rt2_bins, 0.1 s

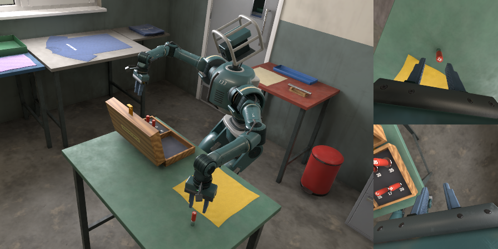R 503 -245 161, 17 4 -98, 26 -97 0, 34. L 451 635 107, -1 -1 -100, 74 -67 0, 45. Base. Camera 842 1371 988, -33 -78 -53, -94 33 10

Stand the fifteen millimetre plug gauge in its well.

0 128 128 128 128 128 128 177 129 127 126 128 128 128 152 128 128 128
